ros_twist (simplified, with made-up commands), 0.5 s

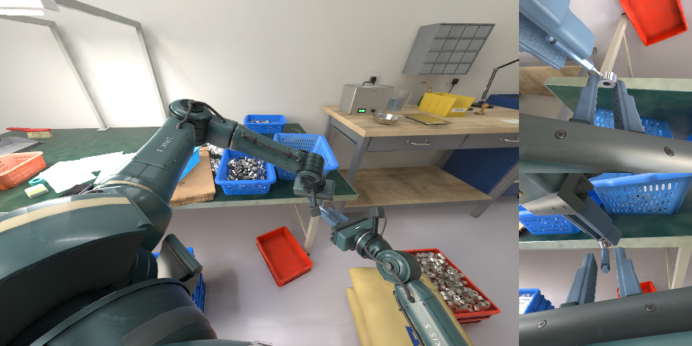R 528 146 88, 45 87 -20, 89 -46 1, 22. L 559 200 87, 49 -1 -87, -27 95 -16, 18. Camera 97 58 495, 63 55 -55, 65 -76 0

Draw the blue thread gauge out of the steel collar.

right_twist: {linear: {x: -0.001, y: 0.002, z: 0.001}, angular: {x: 1.02, y: 1.95, z: -0.45}}
right_gripper: {position: 0.022}
left_twist: {linear: {x: 0.000, y: 0.000, z: 0.000}, angular: {x: 0.00, y: 0.00, z: 0.00}}
left_gripper: {position: 0.000}
